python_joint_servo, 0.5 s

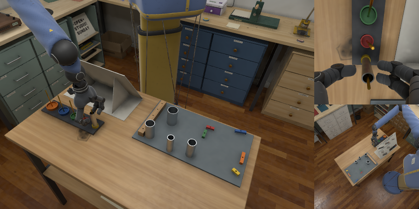R joints 92 75 -122 109 -59 -5 -15, 561 -550 82, -1 8 -100, -72 69 6, 42, tips 0 -33 159, 15 31 160, -15 32 160. Torso joints 922. Base. Camera 1317 -474 853, -68 22 -70, 28 96 3
arm.servo_j([1.600, 1.308, -2.126, 1.903, -1.036, -0.094, -0.260])
arm.gripper.move(0.042)
arm.move_thumb(0.000, -0.033, 0.159)
arm.move_index(0.015, 0.031, 0.160)
arm.move_middle(-0.015, 0.032, 0.160)
torso.move(0.922)
base.move(0.000, 0.000, 0.000)

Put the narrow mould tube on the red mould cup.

arm.servo_j([1.646, 1.245, -2.091, 1.933, -1.108, -0.073, -0.157])
arm.gripper.move(0.043)
arm.move_thumb(0.000, -0.034, 0.159)
arm.move_index(0.015, 0.032, 0.160)
arm.move_middle(-0.015, 0.033, 0.160)
torso.move(0.924)
base.move(0.000, 0.000, 0.001)
